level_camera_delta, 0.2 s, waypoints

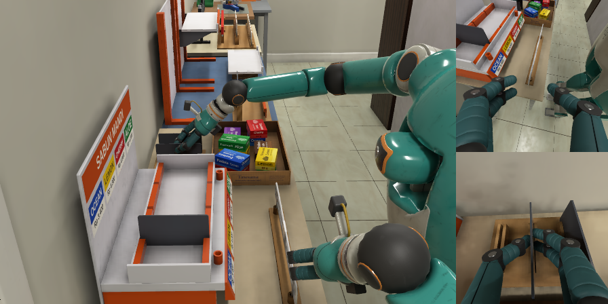R -149 617 1191, -70 72 -1, -2 0 100, 0, tips 0 -7 144, 12 7 146, -12 7 146. L 139 480 547, -13 66 74, 98 -1 18, 49, tips 0 34 146, 12 -33 147, -12 -33 147. Base. Camera 683, 0 47 88, 100 1 0

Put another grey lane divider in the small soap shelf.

R500478496500500500501t500524485i500480490m500481490 L500500500500500500501t500501500i500499500m500499500 B500500500
